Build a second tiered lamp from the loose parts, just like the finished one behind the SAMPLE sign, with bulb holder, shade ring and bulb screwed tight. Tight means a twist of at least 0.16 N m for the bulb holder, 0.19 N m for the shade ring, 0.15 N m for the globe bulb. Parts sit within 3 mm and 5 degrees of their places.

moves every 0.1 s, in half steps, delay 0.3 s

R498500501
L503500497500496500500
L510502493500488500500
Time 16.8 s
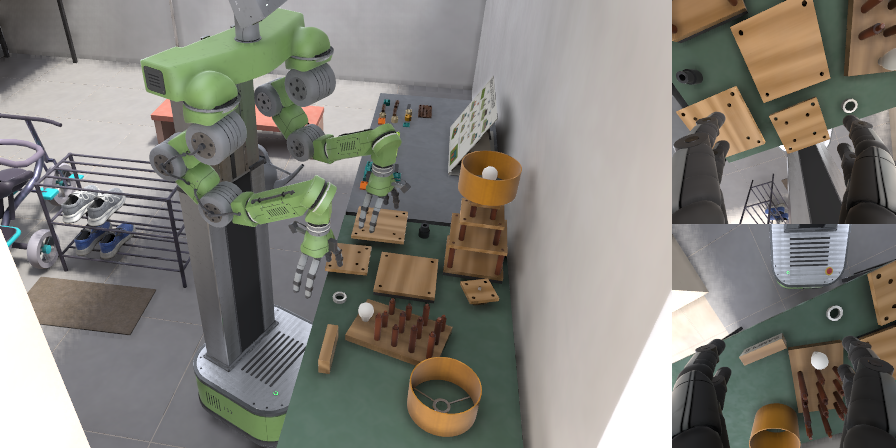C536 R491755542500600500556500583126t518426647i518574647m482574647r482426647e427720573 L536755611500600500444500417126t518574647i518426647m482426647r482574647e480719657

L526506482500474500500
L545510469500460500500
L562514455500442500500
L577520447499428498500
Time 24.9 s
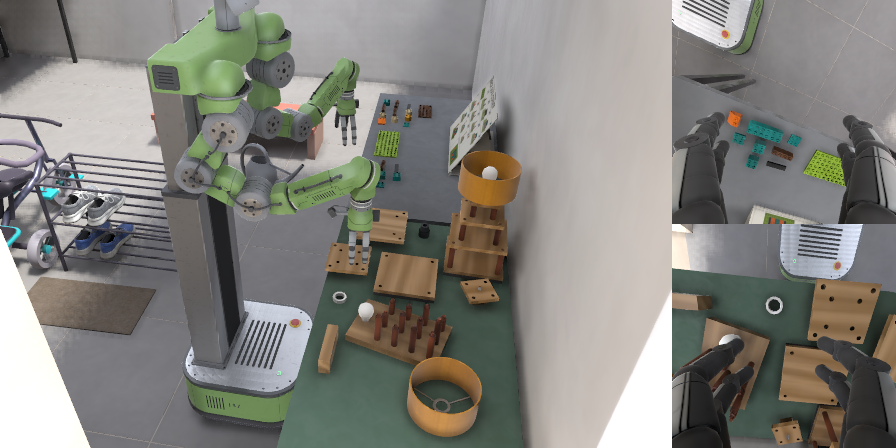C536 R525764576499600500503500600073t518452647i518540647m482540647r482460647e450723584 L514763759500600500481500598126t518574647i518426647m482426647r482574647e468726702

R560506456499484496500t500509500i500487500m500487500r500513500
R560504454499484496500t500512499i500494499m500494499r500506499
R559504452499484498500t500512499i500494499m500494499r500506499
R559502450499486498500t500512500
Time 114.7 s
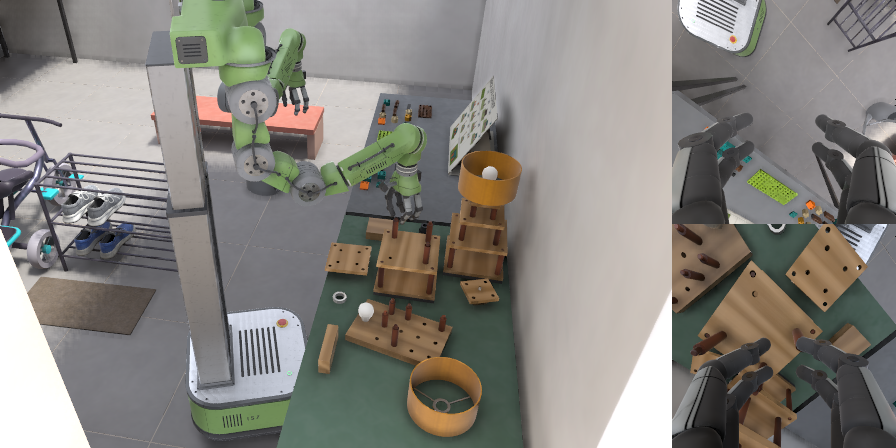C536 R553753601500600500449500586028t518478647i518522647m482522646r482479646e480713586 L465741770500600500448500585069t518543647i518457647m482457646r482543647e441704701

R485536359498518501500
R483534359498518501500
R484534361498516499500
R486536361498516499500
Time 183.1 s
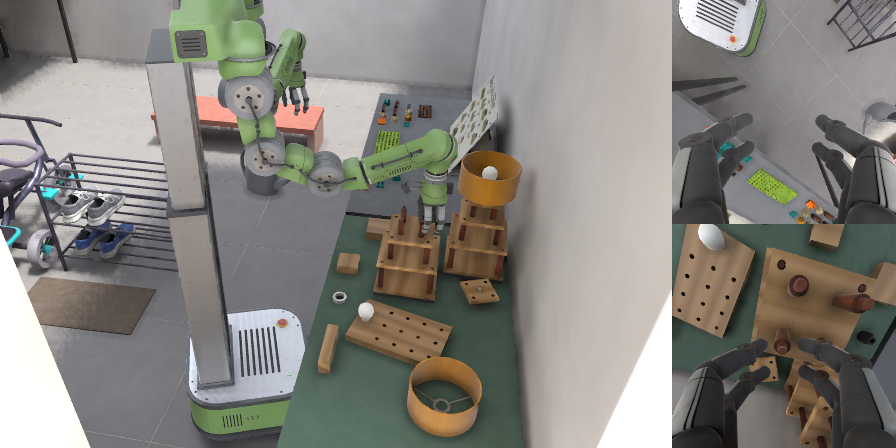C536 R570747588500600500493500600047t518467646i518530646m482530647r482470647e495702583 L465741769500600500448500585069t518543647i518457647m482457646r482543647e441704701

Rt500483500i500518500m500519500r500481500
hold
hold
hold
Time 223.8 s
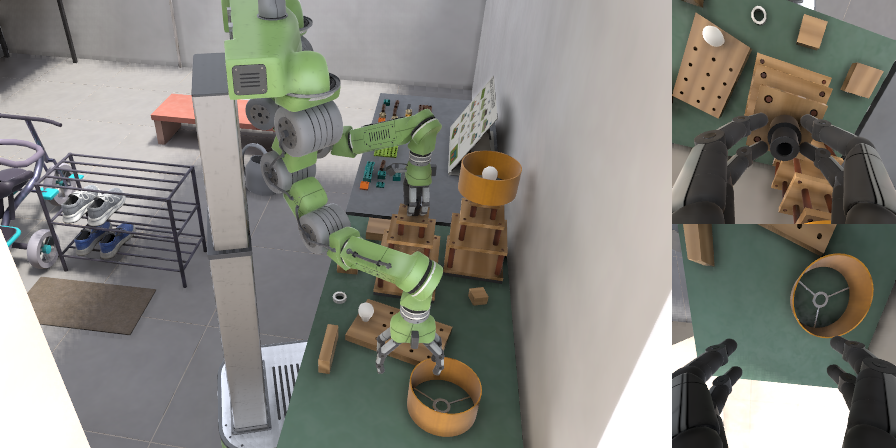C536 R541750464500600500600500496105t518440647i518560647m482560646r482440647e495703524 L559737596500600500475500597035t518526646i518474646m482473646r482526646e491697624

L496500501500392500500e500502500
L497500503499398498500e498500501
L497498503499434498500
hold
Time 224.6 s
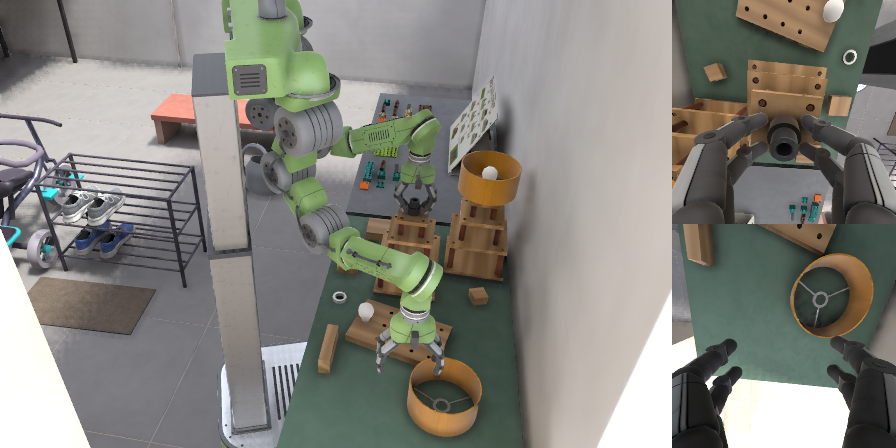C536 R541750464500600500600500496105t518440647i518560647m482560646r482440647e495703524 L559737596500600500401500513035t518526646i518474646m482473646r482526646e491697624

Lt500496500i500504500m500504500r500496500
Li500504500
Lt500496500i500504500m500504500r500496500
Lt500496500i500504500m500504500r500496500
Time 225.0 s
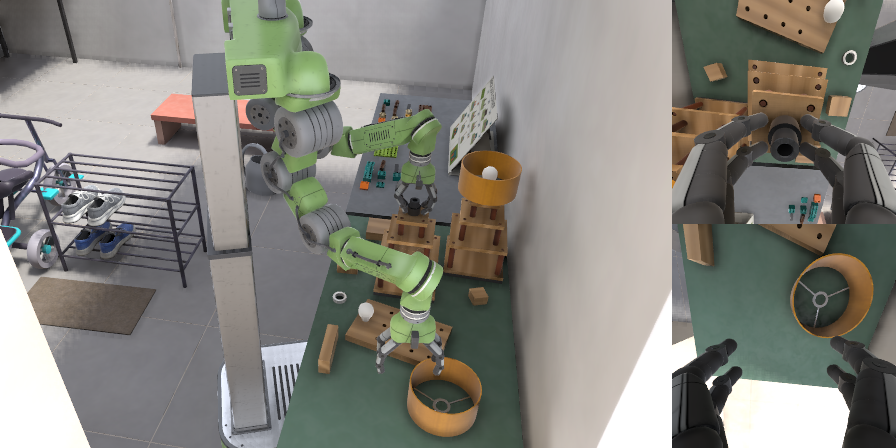C536 R541750464500600500600500496105t518440647i518560647m482560646r482440647e495703524 L559738596500600501401500513033t518524646i518475646m482474646r482526646e491697624

Li500504500m500504500r500496500
L498500501t500496500i500504500m500504500r500496500
Lt500496500i500504500m500504500r500496500
Lt500501500i500504500m500504500r500496500
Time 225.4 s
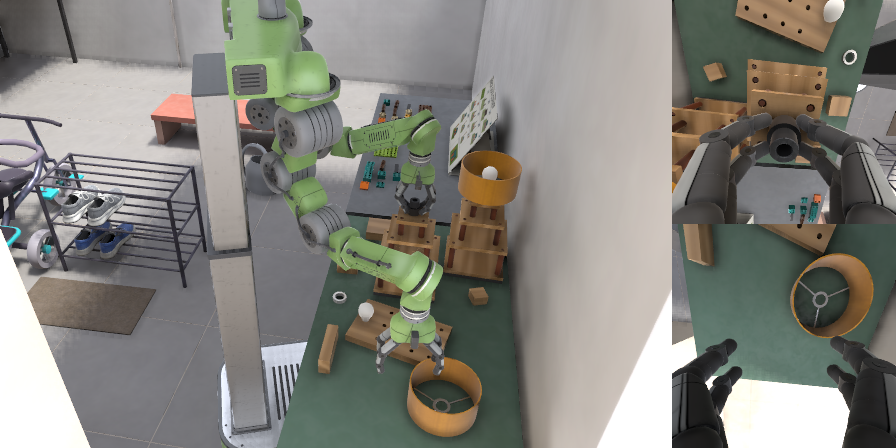C536 R541750464500600500600500496105t518440647i518560647m482560646r482440647e495703524 L559737596500600500401500513023t518519646i518480646m482479646r482521646e491697624

L497500503500508500500t500496499i500507498m500507498r500493498
L497502503500544500500t500485494i500520491m500520491r500480491
L498504501498582501500t500481492i500525488m500524488r500475488
L498504501500604500500t500482492i500525488m500525488r500474488
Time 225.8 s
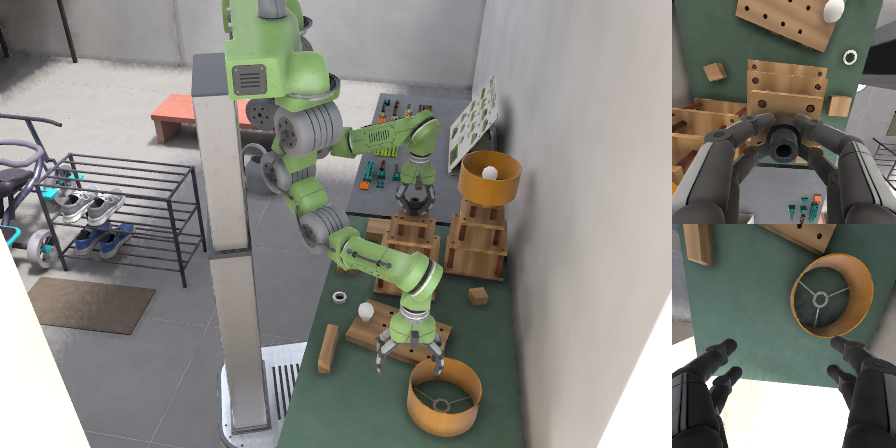C536 R541750464500600500600500496105t518440647i518560647m482560646r482440647e495703524 L559738596500600500401500514020t518519647i518483647m482482647r482518647e491697624

L497502503500610500500t500481491i500527486m500527487r500472486
L497502503500610500500t499479490i500530484m500529485r500470484e496494501
L499502502500608500500t499479489i500532482m500530484r500469483
L498502501500610500500e500500500
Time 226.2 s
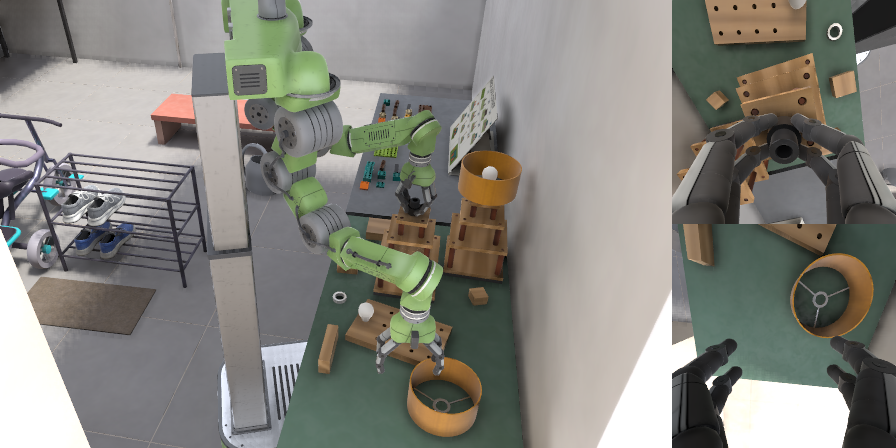C536 R541750464500600500600500496105t518440647i518560647m482560646r482440647e495703524 L559738596500600500432500573013t519514645i518485645m482485645r482515645e490694624

L496502501500610500500e500502500
L496502501500610500500e500504500
L497502503500608500500e500500500
L499502502500608500500e500502500
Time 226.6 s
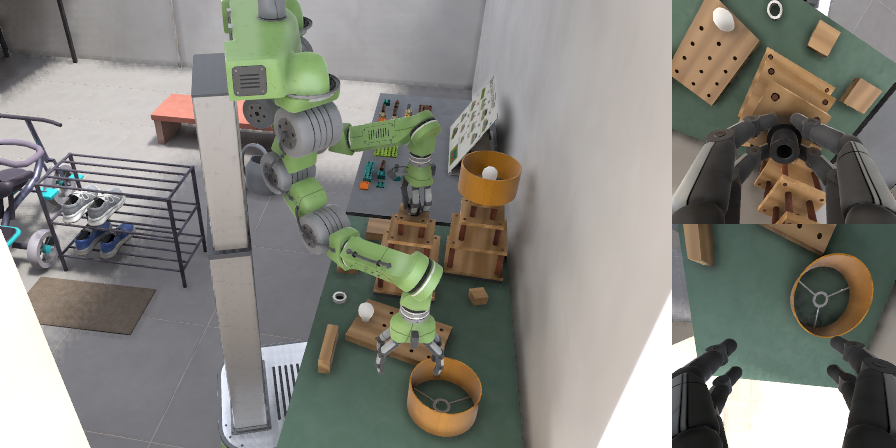C536 R541750464500600500600500496105t518440647i518560647m482560646r482440647e495703524 L559738596500600500504500600012t520514645i518485645m482486645r482515645e490694624

L496502501500608500500e500504500
L496502501500608500500
Re500498500 L496502501500610500500e498502501
L499502502500610500500e500504500
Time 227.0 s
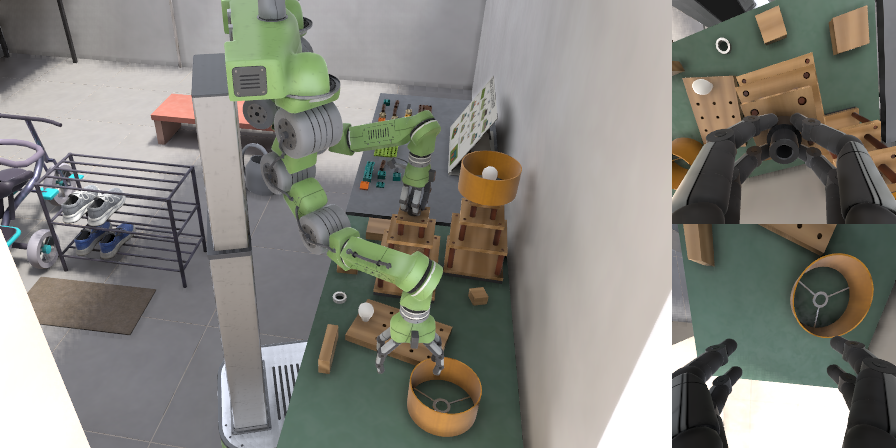C536 R541750464500600500600500496105t518440647i518560647m482560646r482440647e495703524 L559738596500600500573500569012t520514645i518485645m482486645r482515645e490694624

L499502502500610500500e502506499
L498502501500610500500
L496502501500610500500
L496502501500608500500
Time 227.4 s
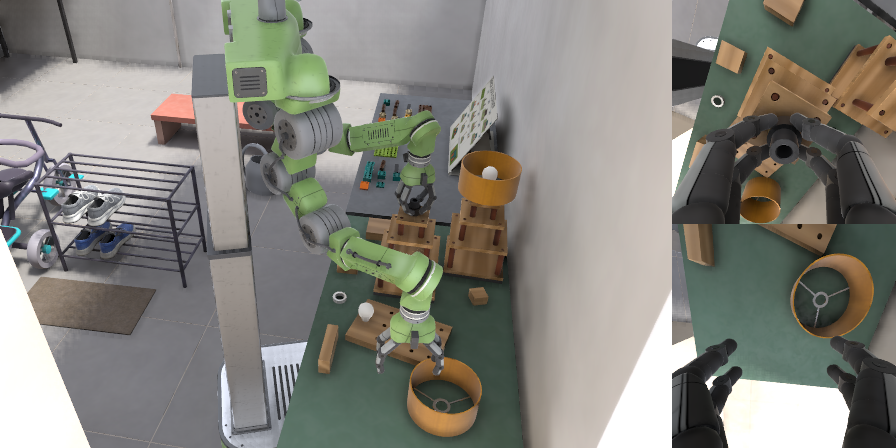C536 R541750464500600500600500496105t518440647i518560647m482560646r482440647e495703524 L559738596500600500600500507012t520514645i518485645m482486645r482515645e490694624

L496502501500608500500i501532482m501530484r501468483
L498502501500608500500
L499502502500610500500t498480489i501532482m501530484r501469483
L497502503500610500500i501532482m501530484r501469483
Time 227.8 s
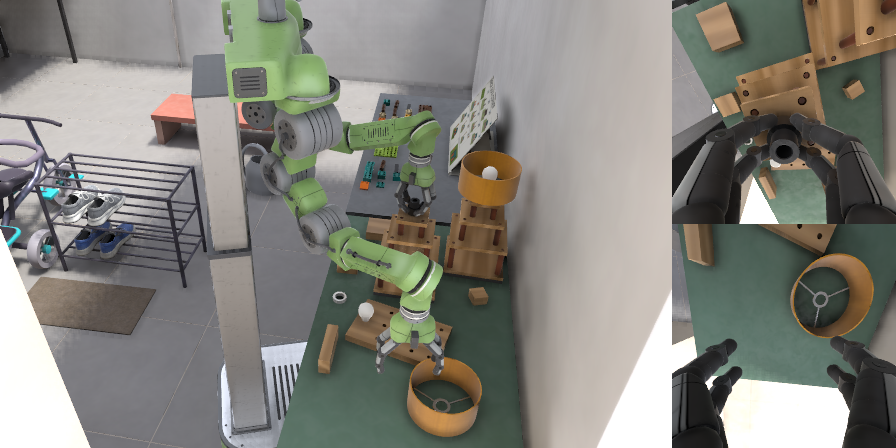C536 R541750464500600500600500496105t518440647i518560647m482560646r482440647e495703524 L559738596500600500576500435012t520514645i518485645m482486645r482515645e489691624

L496502501500608500500i501532482m501530484r501469483
L498502501500608500500i501532482m501530484r501469483
L498502501500602500500i501532482m502530484r501469483
L496502501498566501500i502532482m502530484r502469483
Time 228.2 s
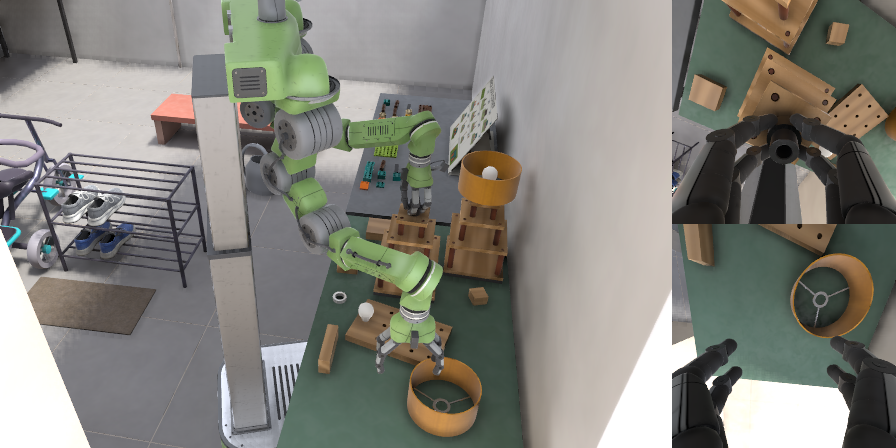C536 R541750464500600500600500496105t518440647i518560647m482560646r482440647e495703524 L559738596500600500508500400012t519514645i518485645m482486645r482515645e489689625

L496502501498526501500i502532482m502530484r502469483
Li502532482m502530484r502469483
L499502502500500500500i502532482m502530484r502469483
Li502532482m502530484r502469483
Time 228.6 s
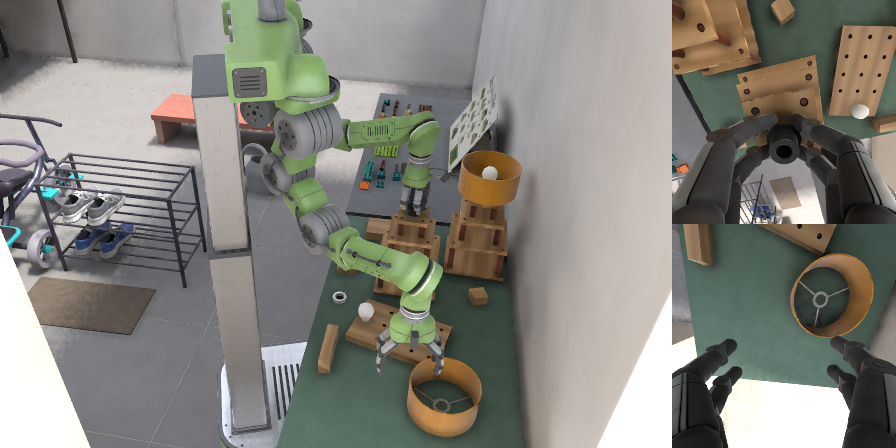C536 R541750464500600500600500496105t518440647i518560647m482560646r482440647e495703524 L559738596500600500451500413012t519514645i518485645m482486645r482515645e489689625

Lt499484493i501525488m501523489r501476488
L496500501t499495498i501509497m501508497r501491497e502508499
Re500500500 Lt500501500i500499500m500499500r500501500e502512499
L498498501t500501500i500499500m500499500r500501500
L498496501t500501500i500499500m500499500r500502500
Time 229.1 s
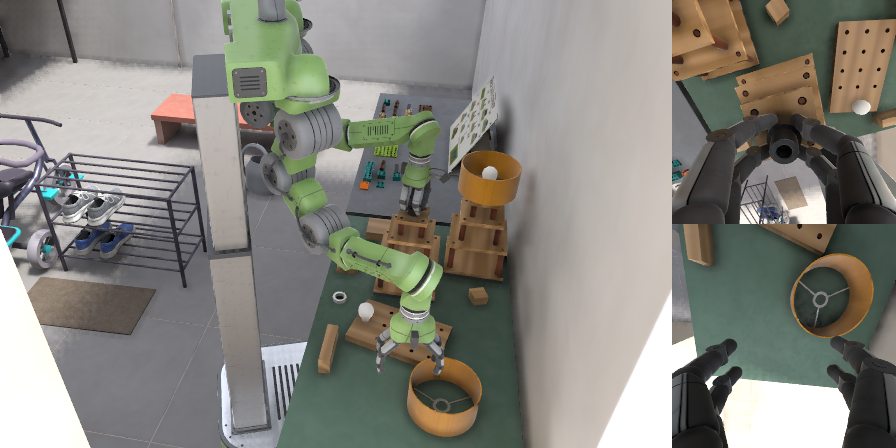C536 R541750464500600500600500496105t518440647i518560647m482560646r482440647e495703524 L559738596500600500450500413013t520514645i518485645m482485645r482515645e489690625

Lt500502500i500499500m500499500r500502500
L498494501500492500500t499506500i500494500m500495500r500506500
L497494503500456500500t499509500i500491500m500492500r500508500
L497496503500416500500t499508501i500492501m500491501r500508501
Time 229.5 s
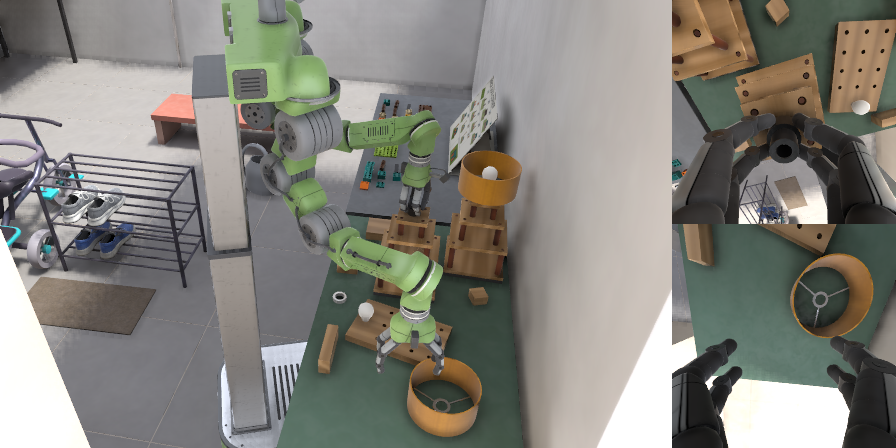C536 R541750464500600500600500496105t518440647i518560647m482560646r482440647e495703524 L559738596500600500451500413018t520516646i518483646m482483645r482518645e489691625

L498500501500396500500t499504501i500496501m500495501r500504501
L498500501500392500500
L499500502500392500500
L499498502500390500500
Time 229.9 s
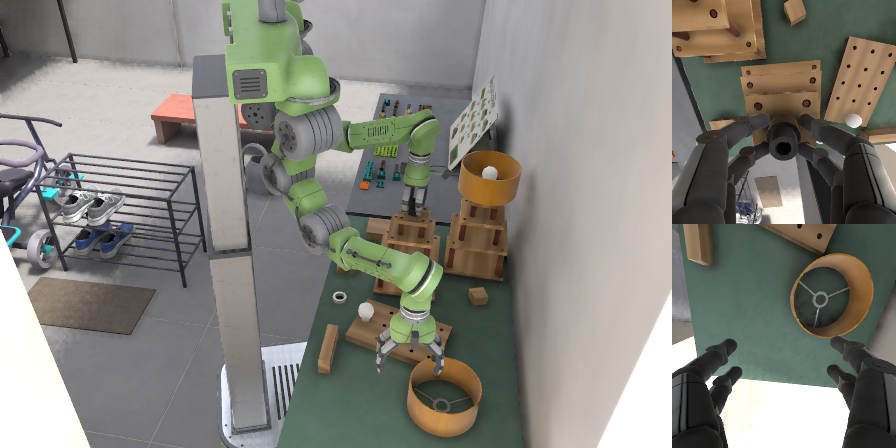C536 R541750464500600500600500496105t518440647i518560647m482560646r482440647e495703524 L559737596500600500498500400036t519526646i518474646m482474646r482526646e490693624

L496498501500390500500
L496498501500392500500e502506499
L496500501500392500500e500498500
L499500502500392500500e500496500
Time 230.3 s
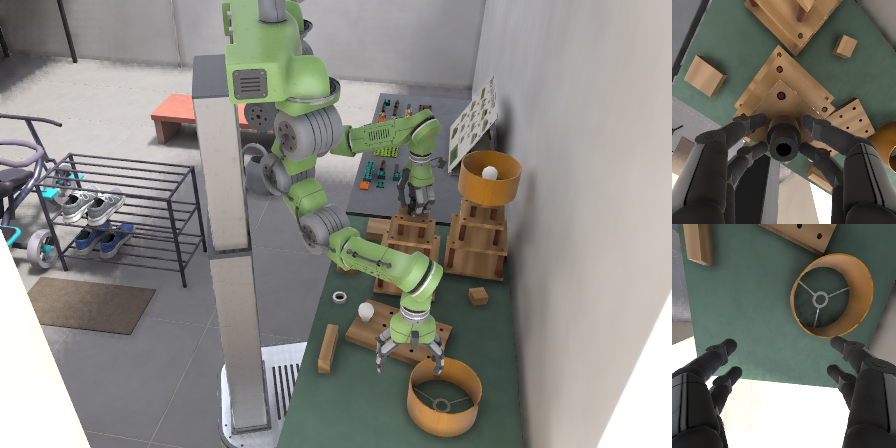C536 R541750464500600500600500496105t518440647i518560647m482560646r482440647e495703524 L559737596500600500569500428036t518526647i518474647m482474646r482526646e491697624

L498500501500392500500e500498500
L498498501500392500500
L496498501500390500500e502504499
L496500501500390500500e500500500
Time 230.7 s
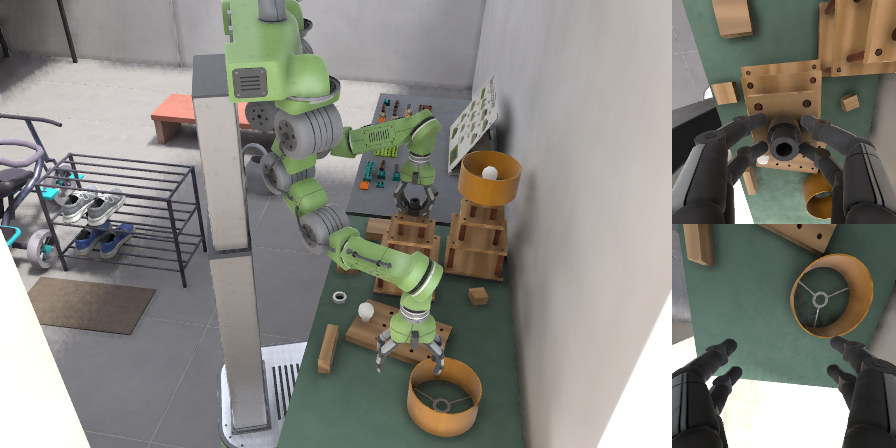C536 R541750464500600500600500496105t518440647i518560647m482560646r482440647e495703524 L559737596500600500600500497036t518526647i518474647m482474646r482526646e491697624

L499500502500392500500e500496500
L499500502500392500500e502500499
L499498502500390500500e502500499
L496498501500390500500e500500500
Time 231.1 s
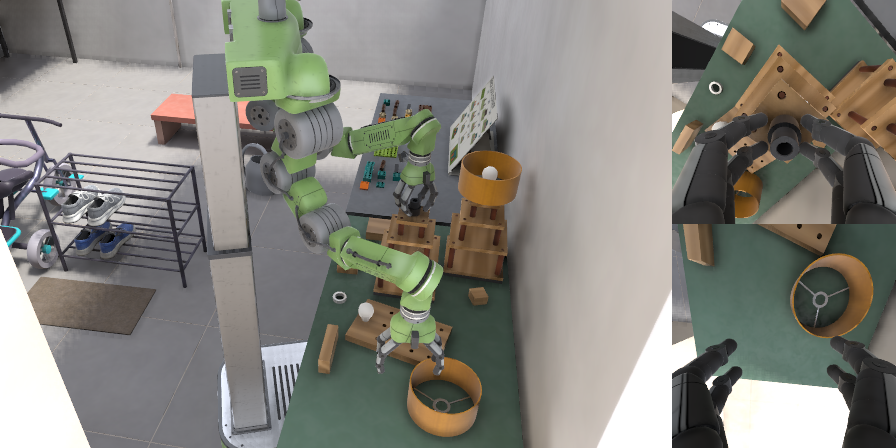C536 R541750464500600500600500496105t518440647i518560647m482560646r482440647e495703524 L559738596500600500573500568036t518526647i518474647m482474646r482526646e491698624

L496498501500392500500e500500500
L496500501500392500500e498496501
L499498502499392498500e500498500
L499498502499390498500e500500500
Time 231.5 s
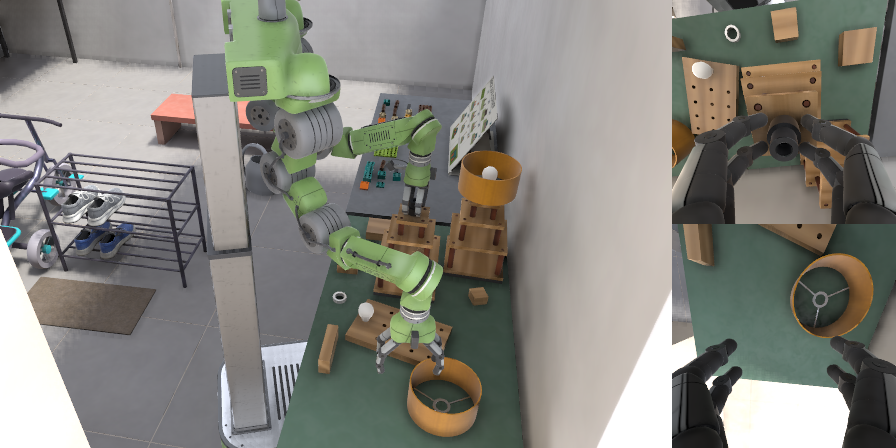C536 R541750464500600500600500496105t518440647i518560647m482560646r482440647e495703524 L559737596500600500513500599036t518526647i518474647m482474646r482526646e491698624

L496500501500390500500e502502499
L496498501500392500500e502500499
L498500501500392500500e502502499
L499500502499398498500e500500500
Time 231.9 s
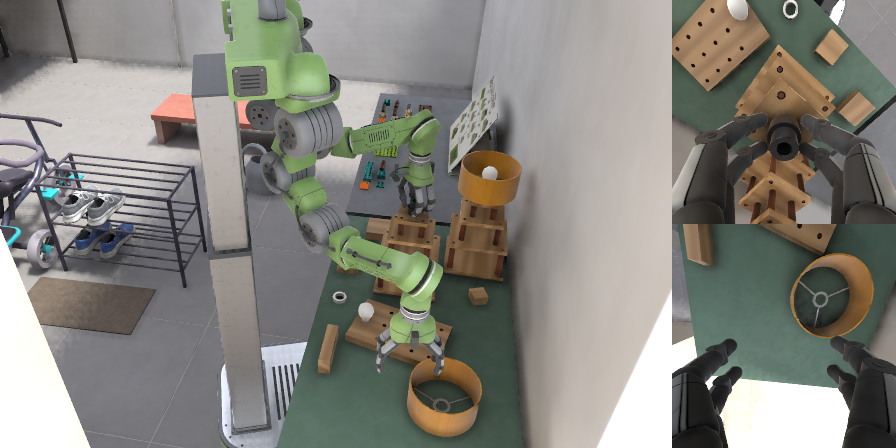C536 R541750464500600500600500496105t518440647i518560647m482560646r482440647e495703524 L559737596500600500440500580036t518526647i518474647m482474646r482526646e491697624

L497498503499434498500
hold
hold
L498500501500500500500
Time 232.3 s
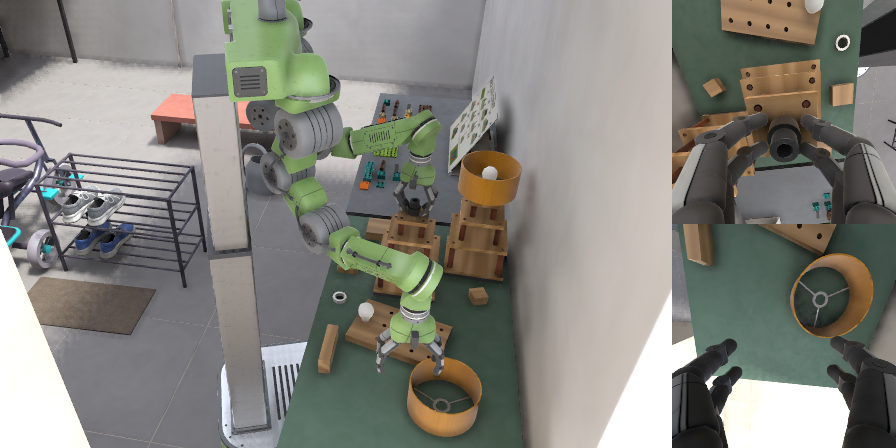C536 R541750464500600500600500496105t518440647i518560647m482560646r482440647e495703524 L559737596500600501402500519036t518526647i518474647m482474646r482526646e491698624

hold
hold
Lt500497500i500503500m500502500r500498500
L499500502t500495500i500505500m500505500r500496500
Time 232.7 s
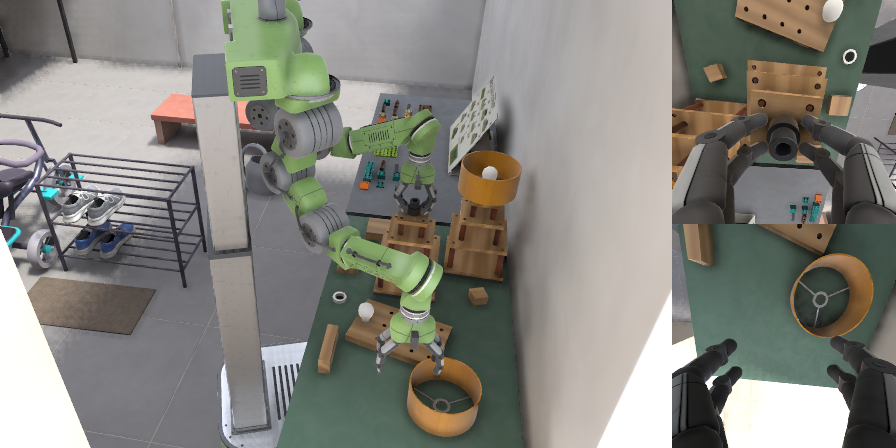C536 R541750464500600500600500496105t518440647i518560647m482560646r482440647e495703524 L559737596500600500401500514036t518526647i518474647m482474646r482526646e491698624

Lt500495500i500505500r500496500
Lt500495500i500505500m500504500r500496500
Lt500495500i500505500m500504500r500496500
Lt500495500i500505500m500504500r500496500
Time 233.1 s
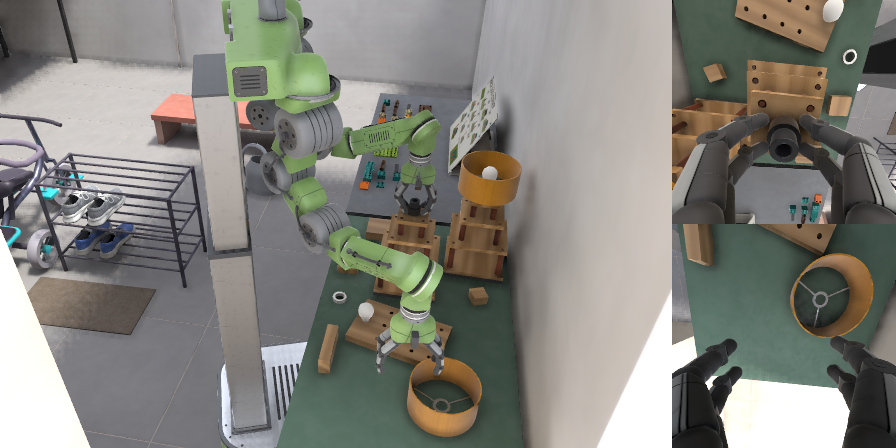C536 R541750464500600500600500496105t518440647i518560647m482560646r482440647e495703524 L559738596500600500401500514029t518522647i518477647m482476646r482524646e491698624

Lt500498500i500505500m500504500r500496500
Lt500501500i500502500m500501500r500496500
Lt500498500r500499500
L496500501500508500500t500488496i500515494m500514495r500486495
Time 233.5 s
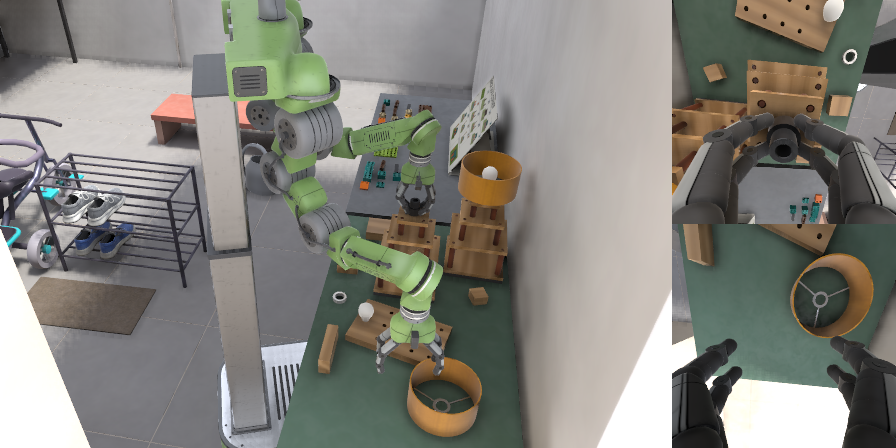C536 R541750464500600500600500496105t518440647i518560647m482560646r482440647e495703524 L559738596500600500401500514019t518517647i518482647m482481647r482519646e491698624

L496502501500544500500t500480492i500526488m500525489r500476489
L497504503498582501500t500482491i500526487m500526488r500475488
L497504503498604501500
L497504503500610500500t499482491i500528486m500527487r500474487
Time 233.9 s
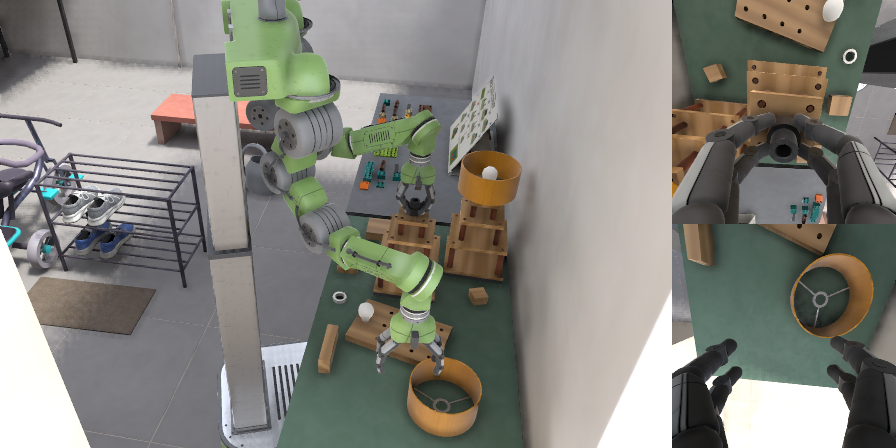C536 R541750464500600500600500496105t518440647i518560647m482560646r482440647e495703524 L559738596500600501403500526013t519514646i518485646m482483646r482516646e491697624

L498502501500610500500t499480490i500531483m500530484r500470485e500494500
L498502501500608500500t499478489i500533481m500533482r500467482
L499502502500608500500e500500500
L497502503500610500500e500502500
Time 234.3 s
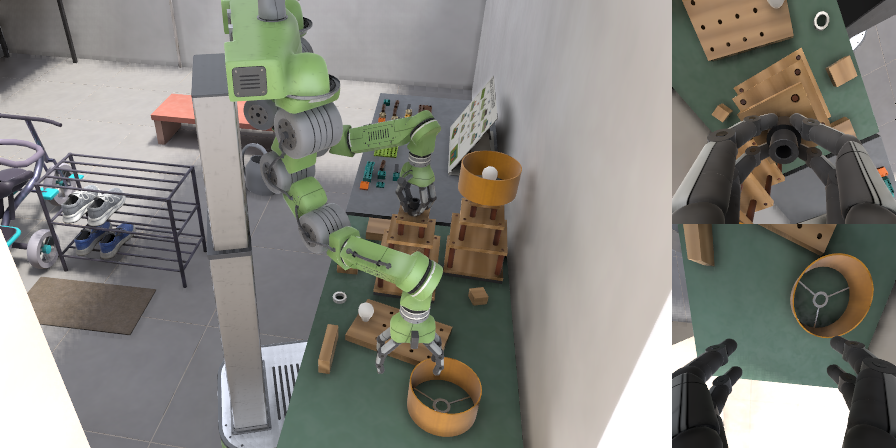C536 R541750464500600500600500496105t518440647i518560647m482560646r482440647e495703524 L559738596500600500448500586011t519513645i518486646m482484645r482516645e490695624

L498502501500610500500e500504500
L498502501500608500500
Re500498500 L498502501500608500500e500502500
L497502503500608500500e500506500
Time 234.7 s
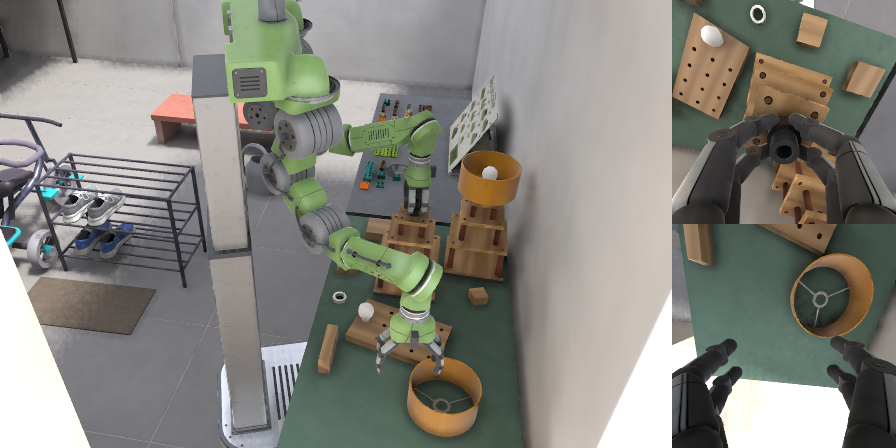C536 R541750464500600500600500496105t518440647i518560647m482560646r482440647e495703524 L559738596500600500514500599010t520512645i518486645m482485645r482516645e490695624

L499502502500608500500e500504500
L498502501500608500500e500500500
L498502501500608500500e500502500
L496502501500610500500e498502501
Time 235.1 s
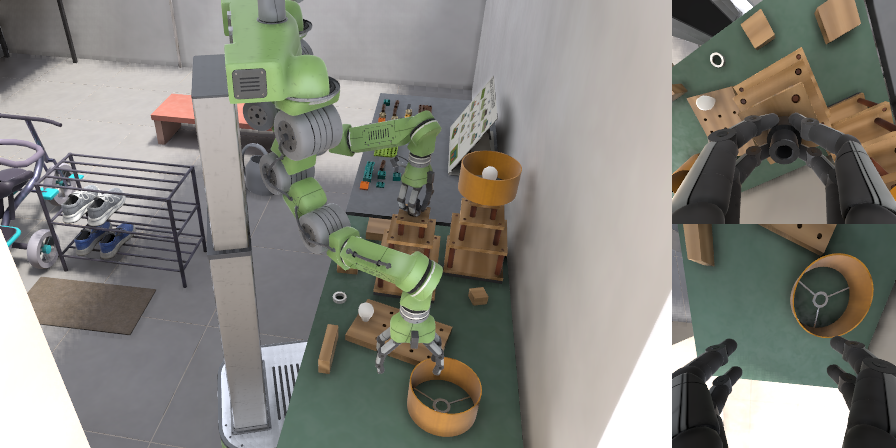C536 R541750464500600500600500496105t518440647i518560647m482560646r482440647e495703524 L559738596500600500585500553010t520512645i518486645m482485645r482516645e490695624

L496502501500610500500e498502501
L498502501500610500500e500502500
L498502501500608500500e500504500
L496502501500608500500
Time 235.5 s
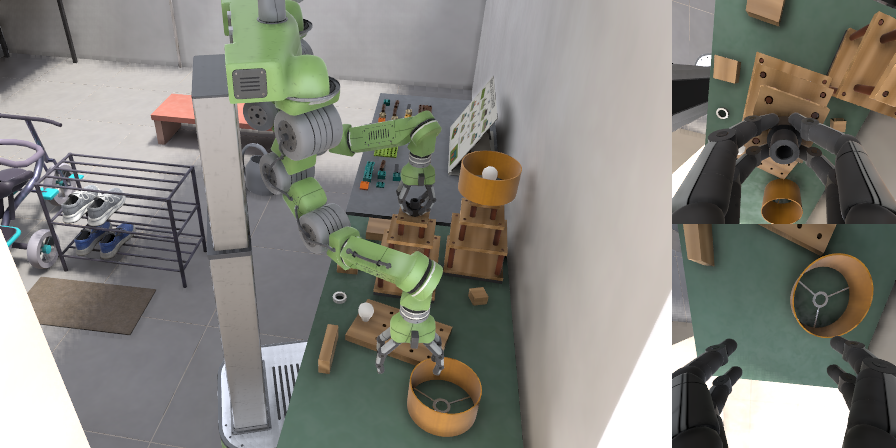C536 R541750464500600500600500496105t518440647i518560647m482560646r482440647e495703524 L559738596500600500599500487010t520512645i518486645m482485645r482516645e490694624

L496502501500608500500
L496502501500610500500
L496502501500610500500t498479489i501533481m501532483r501467482
L497502503500610500500i501533481m501532483r501467482
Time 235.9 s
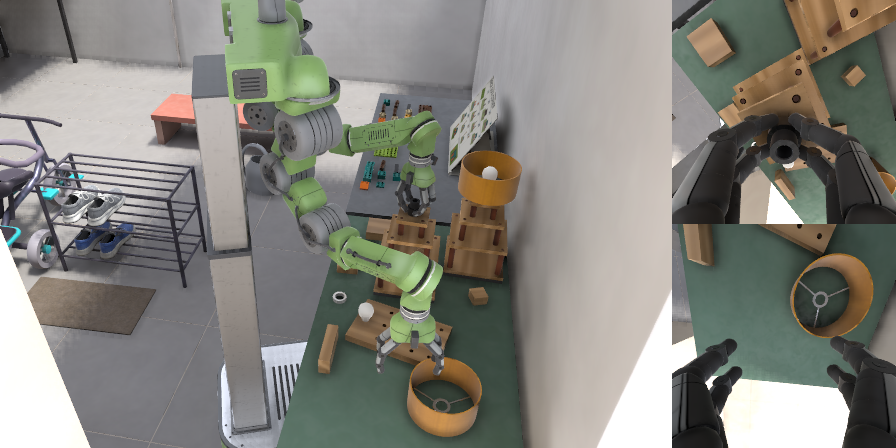C536 R541750464500600500600500496105t518440647i518560647m482560646r482440647e495703524 L559738596500600500562500421010t520512645i518486645m482485645r482516645e490693624

L498502501500608500500i501533481m501532483r501467482
L498502501500602500500i501533481m502532482r501467481
L496502501500566500500i502533481m502532482r502467481
Li502533481m502532482r502467481
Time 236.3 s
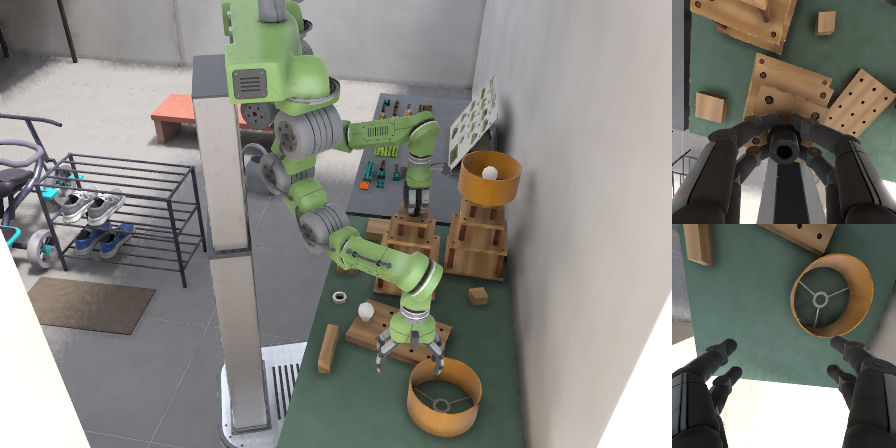C536 R541750464500600500600500496105t518440647i518560647m482560646r482440647e495703524 L559738596500600500488500401010t520512645i518486645m482485645r482516645e489690625

Li502533481m502532482r502467482e509536495
Li502533481m502532482r502467482
Lt498484492i501526487m501525488r501474487
L498500501t499495498i501509497m501509497r501491497e504506499
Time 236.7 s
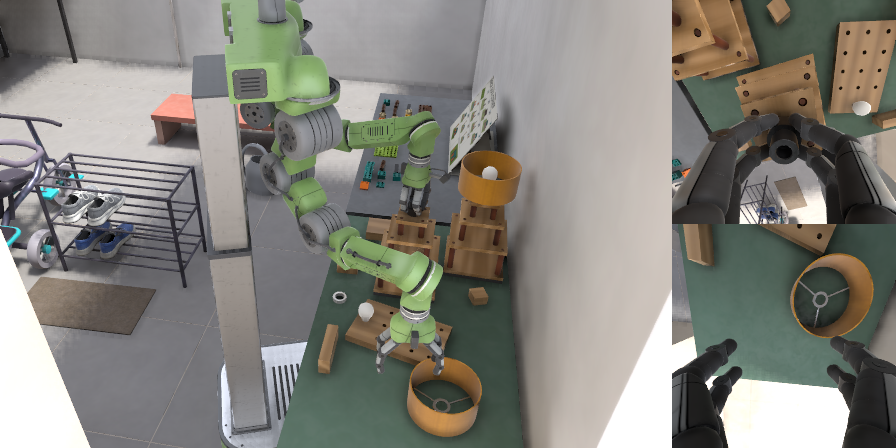C536 R541750464500600500600500496105t518440647i518560647m482560646r482440647e495703524 L559738596500600500451500413010t520512645i518486645m482485645r482515645e489690625

Re500500500 Lt500501500i500499500m500499500r500501500e504512499
L497498503t500501500
L497498503t500501500i500499500m500499500r500501500
L498496501t500502500i500499500m500499500r500501500
L498496501500492500500t499507500i500494500m500495500r500505500
